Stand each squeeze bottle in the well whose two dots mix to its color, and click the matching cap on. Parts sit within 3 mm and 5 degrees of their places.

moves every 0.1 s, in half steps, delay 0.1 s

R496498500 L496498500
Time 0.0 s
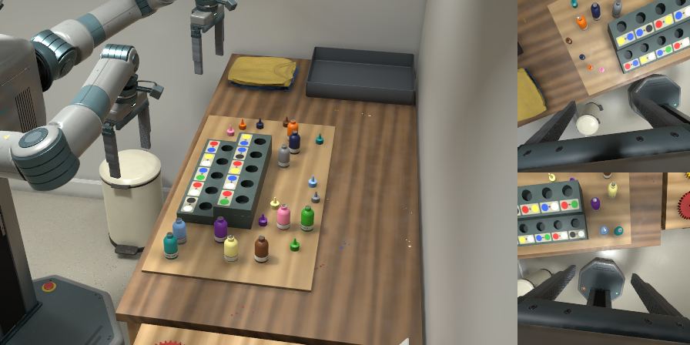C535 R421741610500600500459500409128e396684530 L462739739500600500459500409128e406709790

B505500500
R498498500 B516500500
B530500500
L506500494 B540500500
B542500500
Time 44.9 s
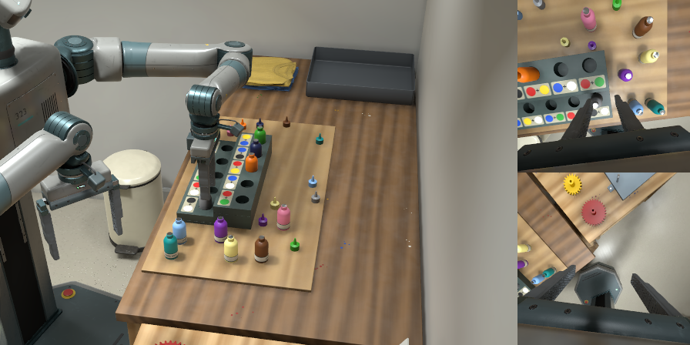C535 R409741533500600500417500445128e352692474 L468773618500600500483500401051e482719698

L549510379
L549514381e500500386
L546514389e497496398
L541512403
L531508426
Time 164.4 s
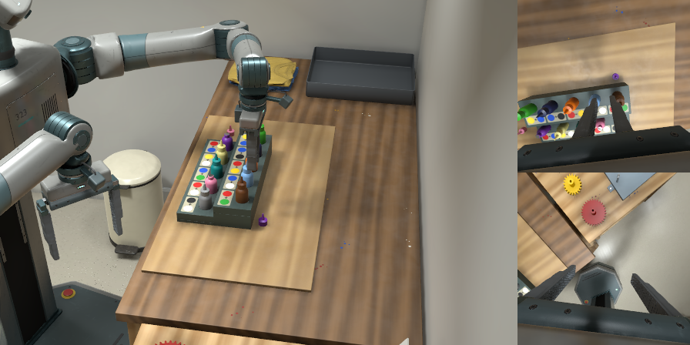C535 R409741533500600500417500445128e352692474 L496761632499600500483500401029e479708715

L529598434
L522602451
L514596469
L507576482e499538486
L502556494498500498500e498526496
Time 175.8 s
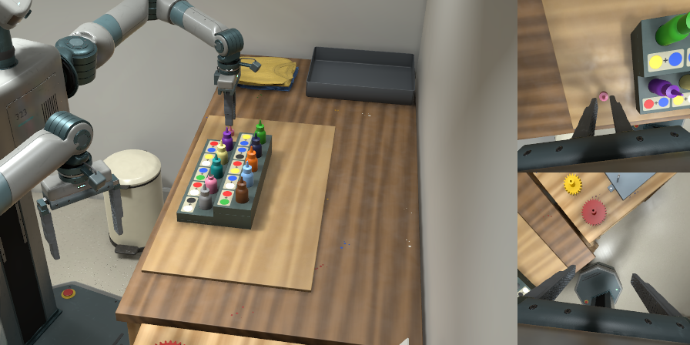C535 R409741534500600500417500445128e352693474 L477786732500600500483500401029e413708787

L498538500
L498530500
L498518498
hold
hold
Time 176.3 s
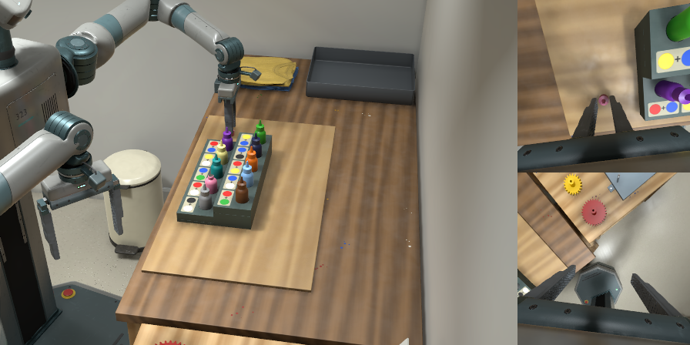C535 R409741534500600500417500445128e352693474 L477793731500600500483500401029e415709786

L498498500500500500479
hold
hold
hold
hold
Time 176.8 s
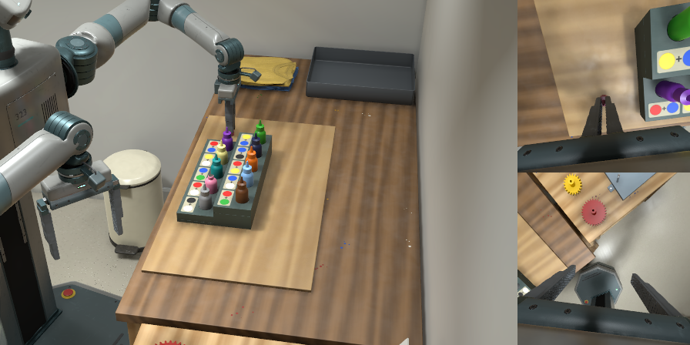C535 R409741534500600500417500445128e352693474 L477793731500600500483500401009e415709786

L498498500500500498497
hold
hold
hold
L498486498
L498470498
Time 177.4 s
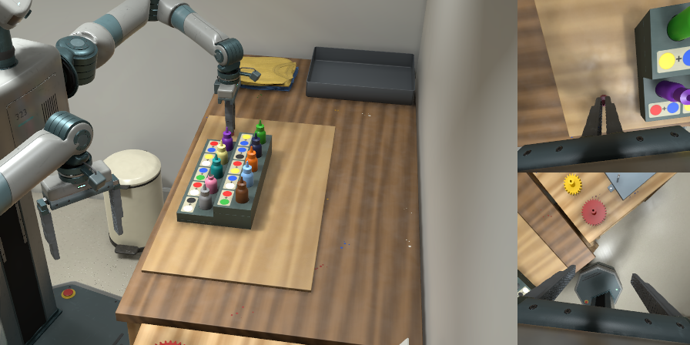C535 R409741534500600500417500445128e352693474 L478793732500600500483500401009e414709786

L499440492
L495414482
L493392461
L490386439
L488394415
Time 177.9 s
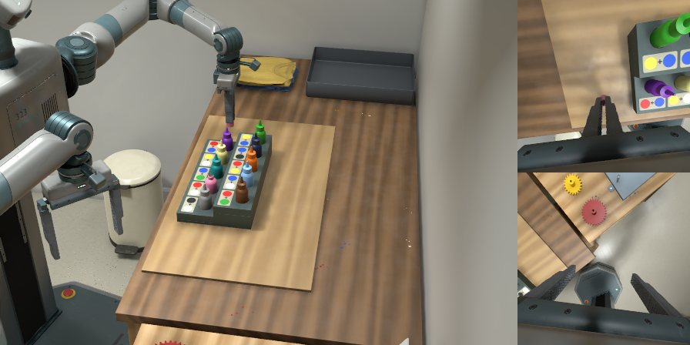C535 R409741534500600500417500445128e352693474 L477779728501600500483500401009e416708786

L484410395
L481432378
L479452368
Re502502500 L480470362e613504430
L480484360
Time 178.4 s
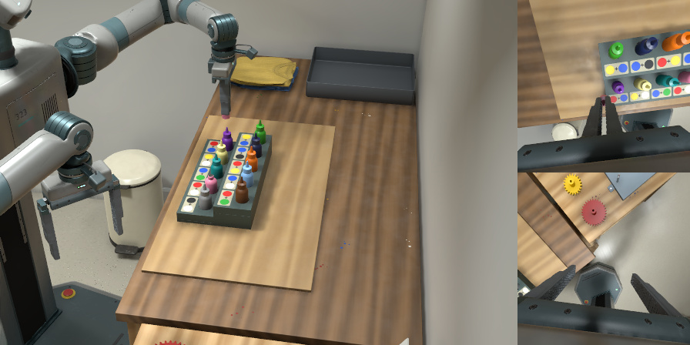C535 R409741534500600500417500445128e352693474 L475765709501600500483501401009e429710779

L480492358
L478498358
L478502358
L478504358e607504385
L478506358e601502375
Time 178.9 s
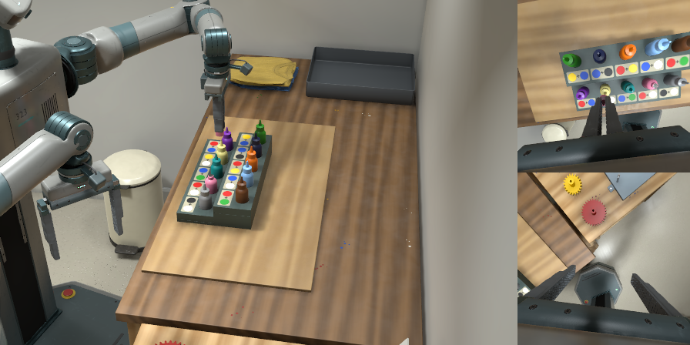C535 R409741534500600500417500445128e352693474 L471763680501600501483501401009e453710761

L478506358e594502370
L479512368e581506374
L482520382
L486528417
L490530449
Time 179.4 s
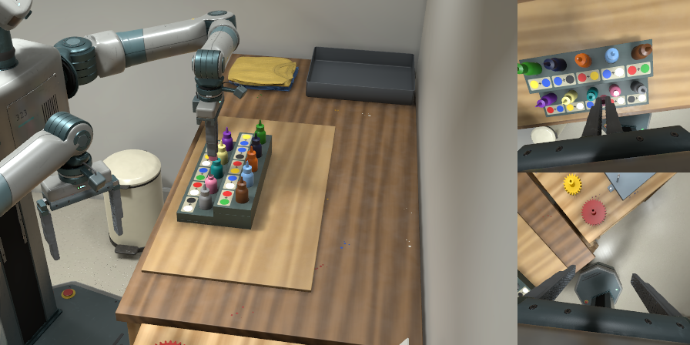C535 R409741533500600500417500445128e352693474 L467765653501600501483501401009e471711736

L494522477
hold
hold
hold
hold
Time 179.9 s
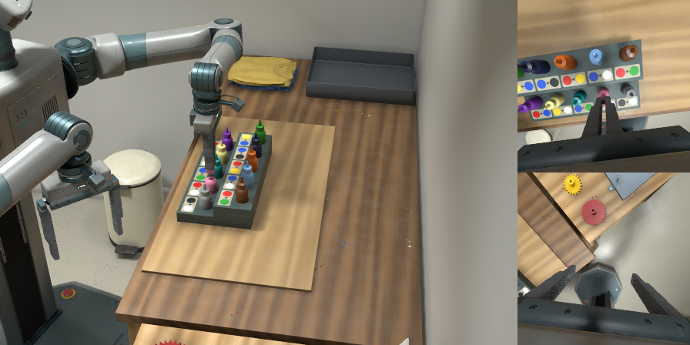C535 R409741534500600500417500445128e352693474 L466770646500600500483501401009e474713729

hold
hold
L500498504
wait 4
L498508502
L496516502
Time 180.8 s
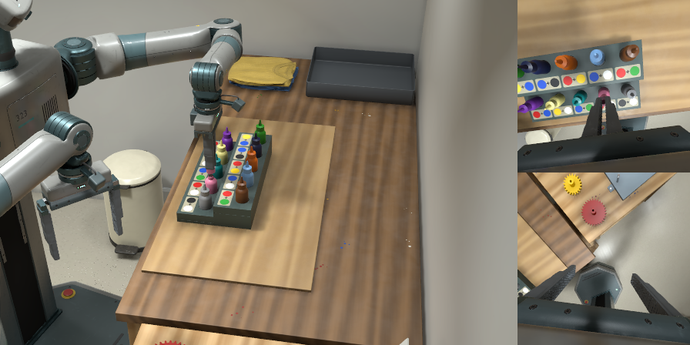C535 R409741533500600500417500445128e352693474 L467770646500600500483500401009e474713730

L496526502
L498530502
L498530500
L498528500
L498526500
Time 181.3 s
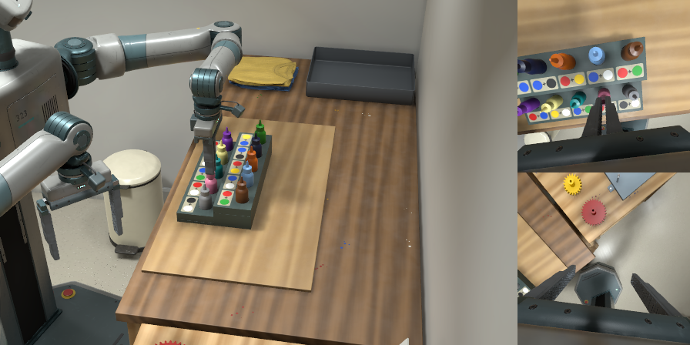C535 R409741533500600500417500445128e352693474 L466775647500600500483500401009e473716730

L498526502
L498528502
hold
hold
hold
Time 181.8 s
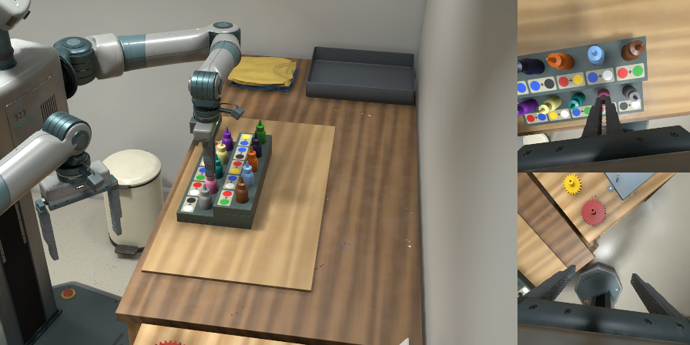C535 R408741533500600500417500445128e352693474 L466776646501600500483500401009e473717730

L498512502
L498502502500500502514
L498498502
hold
hold
L498494502
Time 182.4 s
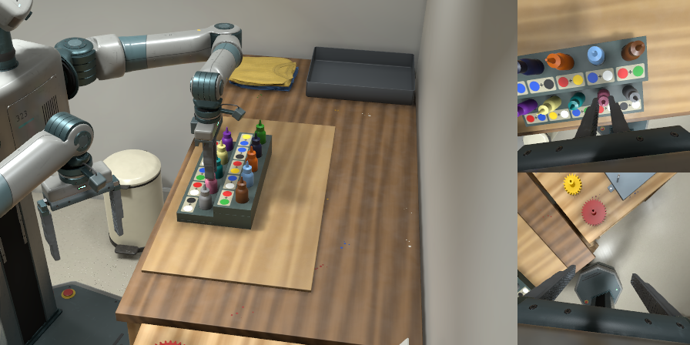C535 R409741533500600500417500445128e352693474 L466776646500600500483500401023e473717730

L498484502
L498468500
L498438500
L498410500500500500514
L498384500
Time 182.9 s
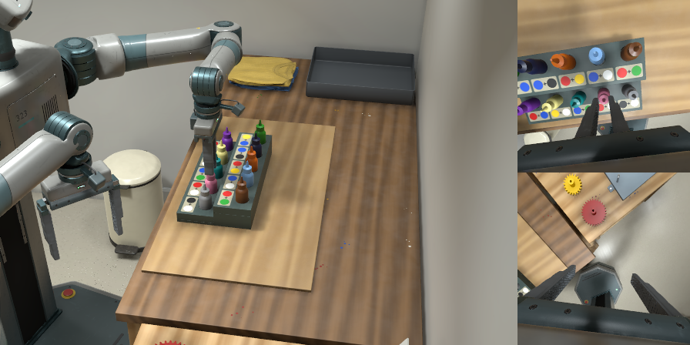C535 R409741533500600500417500445128e352693474 L466772646500600500483500401023e473715730

L498370502500500500540e503426488
L498368502500500500534e499410490
L496376502500500500524e494404494
L498400502e494424494
L496430500e494442496
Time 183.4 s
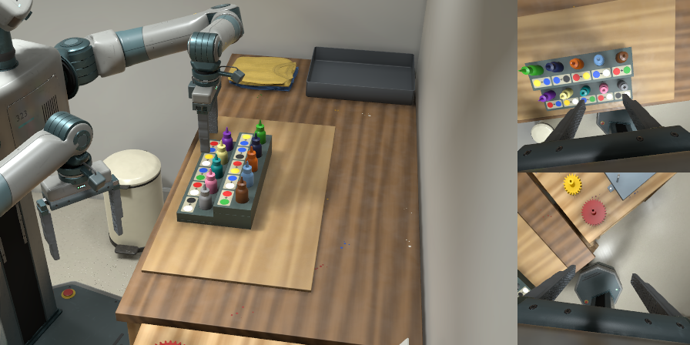C535 R409741533500600500417500445128e352693474 L466747646500600500483500401090e474700729

L498462500e496466498
hold
hold
L498498502
hold
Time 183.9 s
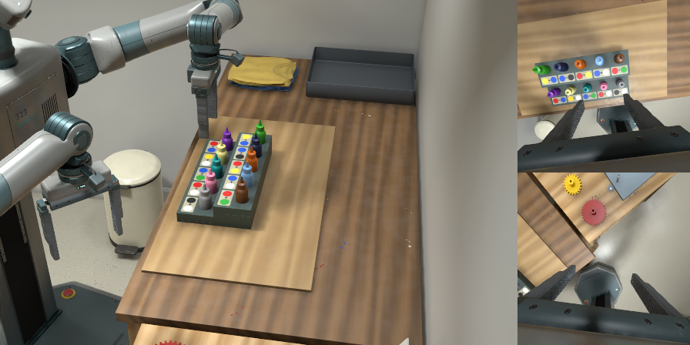C535 R409741533500600500417500445128e352693474 L466738646500600500483500401090e473692728

hold
hold
hold
hold
hold
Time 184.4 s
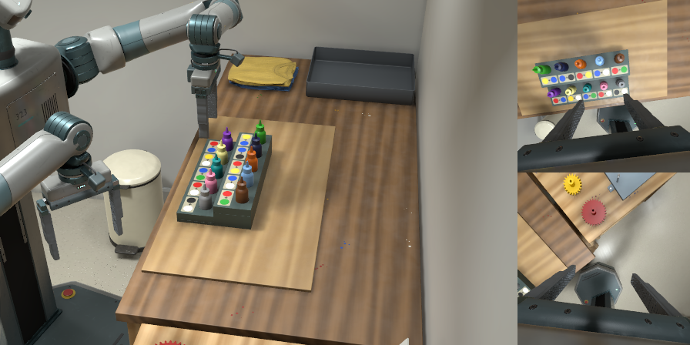C535 R409741533500600500417500445128e352693474 L466738646500600500483500401090e473692728

hold
hold
hold
hold
hold
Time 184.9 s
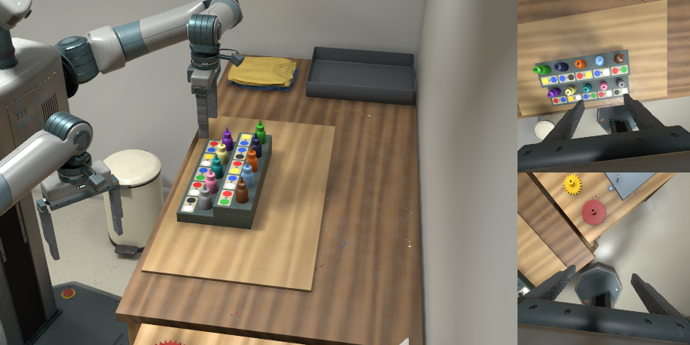C535 R409741533500600500417500445128e352693474 L466738646500600500483500401090e473692728

done
